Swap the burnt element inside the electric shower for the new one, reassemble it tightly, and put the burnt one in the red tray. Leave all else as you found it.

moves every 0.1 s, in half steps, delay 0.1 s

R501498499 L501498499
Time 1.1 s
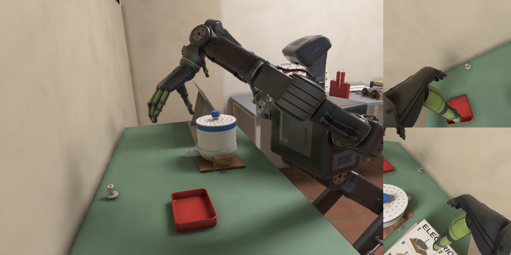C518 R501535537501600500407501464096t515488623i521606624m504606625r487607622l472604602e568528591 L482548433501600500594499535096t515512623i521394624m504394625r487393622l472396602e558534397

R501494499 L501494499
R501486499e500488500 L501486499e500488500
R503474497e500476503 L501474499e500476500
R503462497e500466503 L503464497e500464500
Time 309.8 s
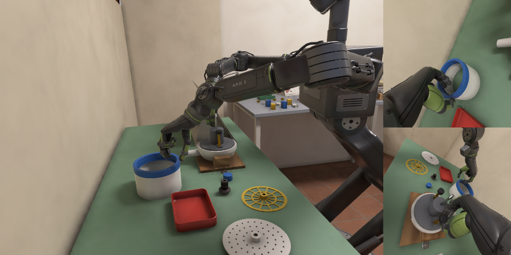C518 R517578504500600500461500408016t514530624i524563626m506561624r490540563l479539557e561527594 L480584439484597481589506455034t515478624i524429625m507428625r490460566l479461560e571517396

R504502502501546499500r500500497l501500498
R504502502501562499500t505520493i498487496m500493497r500500497l500500498e499480493
R503502503500572500500i498488496r500500497l500500498e493494484
R504502502500580500500
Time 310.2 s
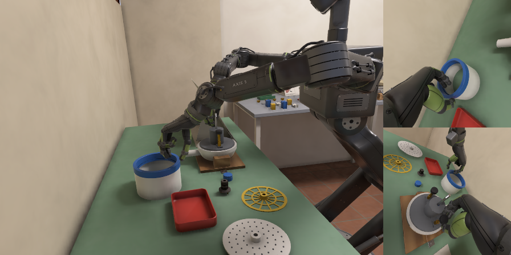C518 R517579504500600500427500432016t512531624i524562626m506561624r490540560l479540555e561522593 L480584439484597481589506455034t515478624i524429625m507428625r490460566l479461560e571517396

R504502502500588500500t507520493i498487496r500501497l500501498
R503502500503596500500
R503502500501602499500
R503502500500606500500r499501499l500501498e475492409
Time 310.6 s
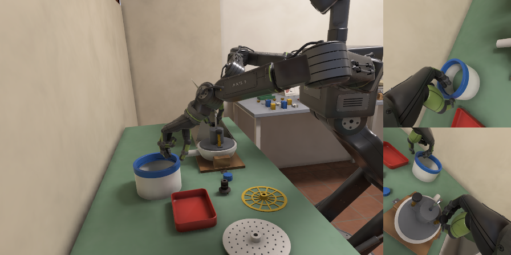C518 R517579505501600500400501496016t513530624i524562626m506560624r490541558l479540553e557520582 L480584439484597481589506455034t515478624i524429625m507428625r490460566l479461560e571517396

R503502500501608501500
R503502500503610500500
R501502499501610499500t507521493r500501499l500501499
R503502500501592501500
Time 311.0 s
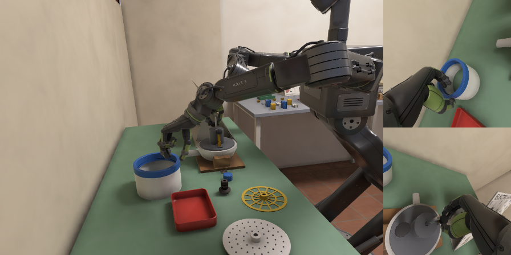C518 R517578504501600500428501569016t513530624i524562626m506560624r490542557l478542551e553522561 L480584439484597481589506455034t515478624i524429625m507428625r490460566l479461560e571517396

R501502501501550501500
hold
hold
hold
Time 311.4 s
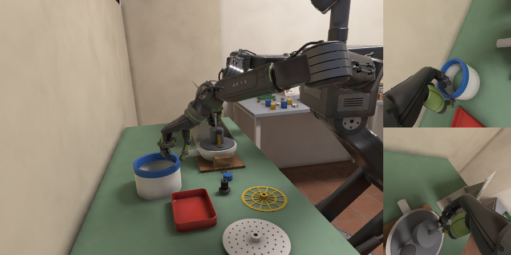C518 R517578504500600500445500583016t513530624i524562626m506560624r490542556l478542551e553524556 L480584439484597481589506455034t515478624i524429625m507428625r490460566l479461560e571517396

R500502500500498500500t505513497i499492498m500497499r500501500
R500502500500494500500t501502500i500499500m500499500r500501500e501488499
R500500500501476501500t500498500i500502500m500502500r500499500e504474513
R500496500500456503500t500496500i500504500m500504500r500499500
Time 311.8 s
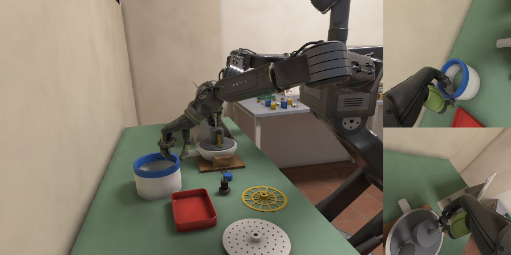C518 R517579504500600501438500578019t513528624i524563626m506561624r490543556l478542551e554521557 L480584439484597481589506455034t515478624i524429625m507428625r490460566l479461560e571517396

R500494503499430501500t500493499i500509499m500508500r500499501l500499501e505480558
R501494504500410500500t501494500i499507499m500509500r500498503l501497503
R504494504500400500500t501497501m500507501r500499506l500499504
R503494503500398500500t502500501i499500500m500503501l501498504
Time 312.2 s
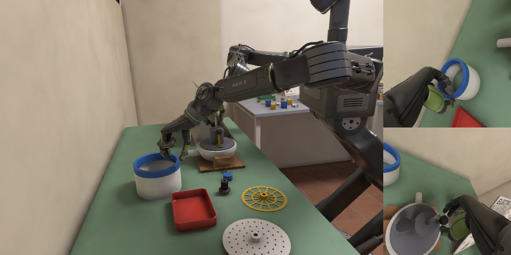C518 R517578504501600501404500527034t514522624i524571625m506570625r490540559l478540553e555518573 L480584439484597481589506455034t515478624i524429625m507428625r490460566l479461560e571517396

R501496501499398501500i500499500r500500503l501499505
R500496500499408501500r500500502
R500496500499442501500r500500502l500500504
R501496501499480501500r500500502l500500502
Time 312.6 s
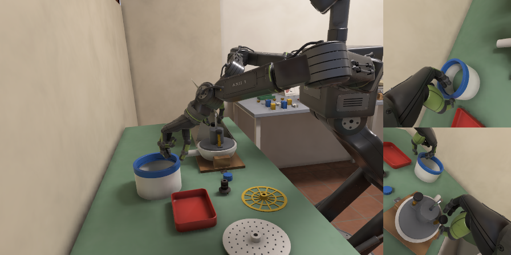C518 R517578504500600501406500465033t515523625i524570625m506571625r490540563l479539558e559521588 L480584439484597481589506455034t515478624i524429625m507428625r490460566l479461560e571517396

Rr500500502
Rr500500502
R501498501499494499500t500506500i500496500m500495500
R503500503499464499500e508500517
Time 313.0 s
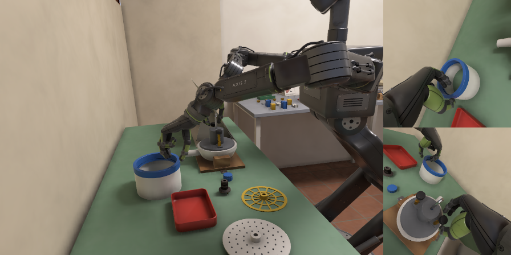C518 R517578504500600500408500461031t515524625i524569625m506570625r490540566l479539559e559521589 L480584439484597481589506455034t515478624i524429625m507428625r490460566l479461560e571517396

R503502503500434500500t500506500i500496500m500495500e513498529
R501500504500424500500t500505500i500496500m500495500
R500500503499430501500t500505500i500496500m500495500
R501502501499440501500t500499500i500501500m500495500
